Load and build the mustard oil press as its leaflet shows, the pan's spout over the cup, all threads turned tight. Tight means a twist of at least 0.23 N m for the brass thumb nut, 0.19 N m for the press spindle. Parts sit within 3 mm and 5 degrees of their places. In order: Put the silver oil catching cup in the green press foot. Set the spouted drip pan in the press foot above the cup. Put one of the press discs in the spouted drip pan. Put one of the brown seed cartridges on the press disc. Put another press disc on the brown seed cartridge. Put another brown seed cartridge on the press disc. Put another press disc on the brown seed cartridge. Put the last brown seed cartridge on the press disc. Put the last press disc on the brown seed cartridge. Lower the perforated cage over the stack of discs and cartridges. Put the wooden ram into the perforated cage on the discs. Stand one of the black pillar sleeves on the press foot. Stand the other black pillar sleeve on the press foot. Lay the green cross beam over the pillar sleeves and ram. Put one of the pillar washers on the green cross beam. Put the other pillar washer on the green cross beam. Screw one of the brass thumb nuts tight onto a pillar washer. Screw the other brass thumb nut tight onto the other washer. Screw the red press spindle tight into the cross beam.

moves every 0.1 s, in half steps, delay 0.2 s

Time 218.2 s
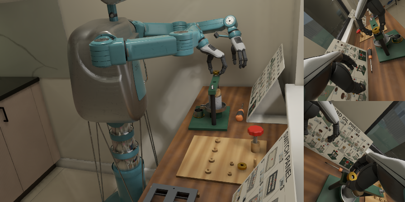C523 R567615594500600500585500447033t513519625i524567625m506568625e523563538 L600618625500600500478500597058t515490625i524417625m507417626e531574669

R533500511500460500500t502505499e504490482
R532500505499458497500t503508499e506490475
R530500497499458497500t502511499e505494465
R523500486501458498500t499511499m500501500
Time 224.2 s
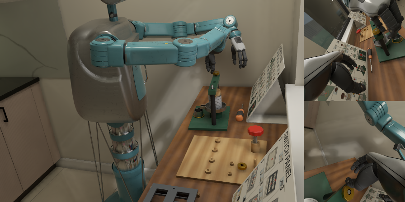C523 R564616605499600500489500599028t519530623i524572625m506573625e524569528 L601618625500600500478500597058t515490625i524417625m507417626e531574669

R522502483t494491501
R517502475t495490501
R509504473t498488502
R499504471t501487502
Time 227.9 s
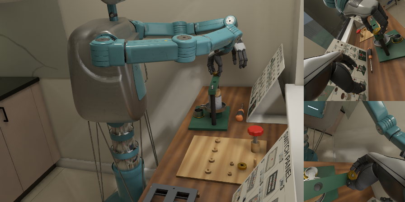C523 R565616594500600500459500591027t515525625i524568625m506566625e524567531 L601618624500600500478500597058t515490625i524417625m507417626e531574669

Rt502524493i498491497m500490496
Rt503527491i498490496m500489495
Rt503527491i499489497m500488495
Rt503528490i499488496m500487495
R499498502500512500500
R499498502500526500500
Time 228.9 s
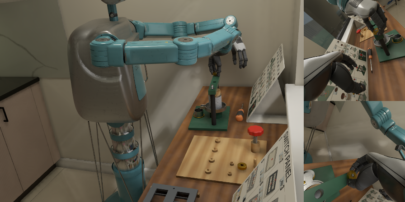C523 R566616594500600499484501599023t515528624i524565625m506565625e524568520 L601618624500600500478500597058t515490625i524417625m507417626e531574669

R500498500502558501500
R500498500502558501500t503523492m500489496
R501498503500560500500
R501498503500560500500m500490496e497452489
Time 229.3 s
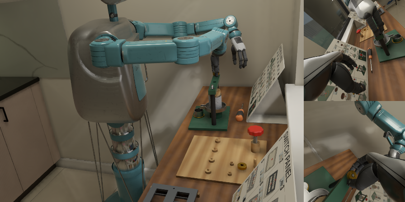C523 R565616594500600500525500597023t514528624i524565625m506565625e523563511 L601618624500600500478500597058t515490625i524417625m507417626e531574669

R502498501502558501500
R502498501502558501500t507526491i498489497m499488495
R499498502502560501500t508529489i498488496m500487495
R499498502500560500500t509531487i498486495m500487494
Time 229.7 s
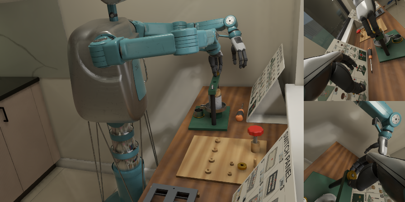C523 R566616594500600500557500582022t511528624i524565625m506564624e523556509 L601618624500600500478500597058t515490625i524417625m507417626e531574669

R501498503500560500500t510530488e501478529
R501498503500558500500t512529489i497488496
R501498503500538500500
R501498503
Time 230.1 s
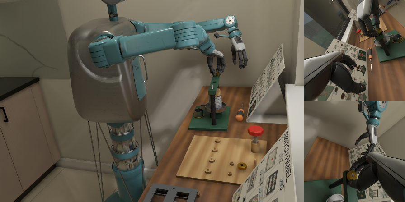C523 R566616594500600501588500547021t509529623i525564624m507564624e523550514 L601618624500600500478500597058t515490625i524417625m507417626e531574669

Rt513528490m499488495
hold
R501498503500502500500t513527490i498489496 L499500502
Rm500489495
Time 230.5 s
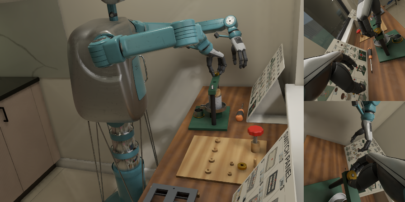C523 R566616594500600501591499542021t511528624i524565625m506564624e523550515 L601618624500600500478500597058t515490625i524417625m507417626e531574669

Rm500490496
R500498504499514502500m500489496
R500498504499536502500t511529489i498487496m499489495
R500498504500552500500
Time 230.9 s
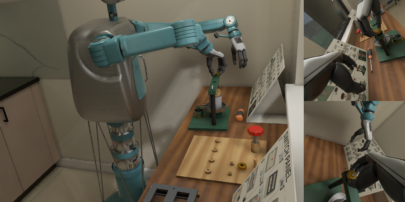C523 R566616594500600500592500539021t513528624i524565625m506564624e523550516 L601618624500600500478500597058t515490625i524417625m507417626e531574669

R500498504500558500500
R500498504500560500500e503520549
R502498504500562500500e503540549
R501498503500550500500
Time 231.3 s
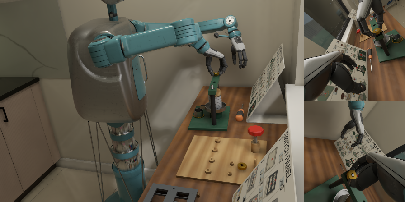C523 R565616594500600500600500502021t512528624i524565625m505563624e524552523 L600618624500600500478500597058t515490625i524417625m507417626e531574669

Rt514528489i497488496e500520523
hold
R501498503499504502500t517527490i497489497m500489496
hold
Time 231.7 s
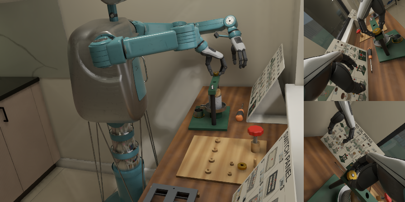C523 R565616594501600500598499481021t510529623i524564625m505564624e524556528 L601618624500600500478500597058t515490625i524417625m507417626e531574670

hold
R501498503500522500500e499520518
R502498504500540500500t517526490e496538533
R502498504499550502500t517525491i498489496m500490496
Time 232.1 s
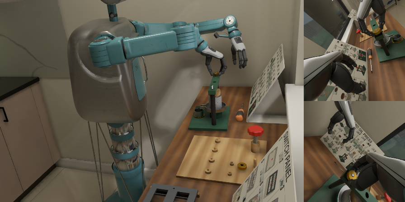C523 R565616594501600500597499477021t511528624i524565625m506564625e524558529 L600618624500600500478500597058t515490625i524417625m507417626e531574669

R501498503499552502500
R501498503500552500500t517524492i498490497
R501498503500550500500m499490496
R502500501501534503500
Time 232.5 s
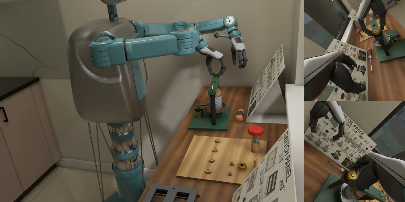C523 R565616594501600500584499446022t510528624i524564625m506565625e523563538 L600618624500600500478500597058t515490625i524417625m507417626e531575670

hold
hold
Rt513518495i498493498m500492497
Rt505506499i499498499m500497499
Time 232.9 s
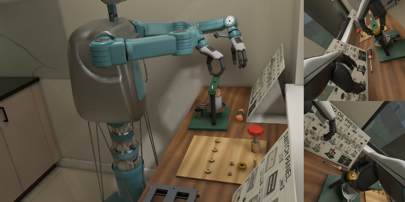C523 R565616594501600500576500435022t508528624i524564625m505565625e522563541 L600618624500600500478500597058t515490625i524417625m507417626e531575670

Rt500499500i500501500m500501500
R501496503t501499500m500501500
R499478502t502498500i500502500m500502500
R498458499499504502500t502498500i500503500m500502500
R499446497499506502500t503495500i500506500m500506500
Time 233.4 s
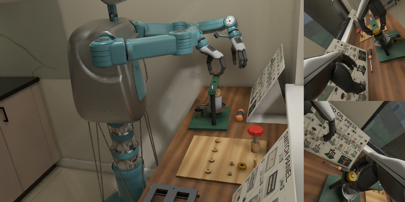C523 R566615594501600500576500435026t506525624i524565625m505567625e522563542 L601619624500600500478500597058t515490625i524417625m507417626e531575670

R500448493499510502500t504492500i500509500m500508500e497458505
R503466472500512500500t505494501m501507500e503462483
R509490447500516500500t505497501e508478463
R513514421499522502500
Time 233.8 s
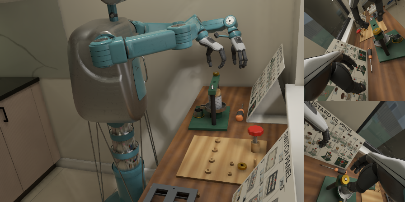C523 R566604592501600500572499430040t511519624i524574625m506574625e522555541 L601618625500600500478500597058t515490625i524417625m507417626e531574669

R516528404499526502500
R515538399500526500500
R516542397500524500500e505512423
R513542398500522500500e502490431
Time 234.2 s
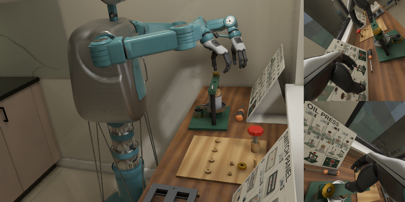C523 R569609574500600500559500419043t514518625i524575625m506576625e524558528 L601619624500600500478500597058t515490625i524417625m507417626e531575669

R510542399500522500500e498486433
R506542398499522502500e493496430
R501542398499520502500
R497544397500522500500
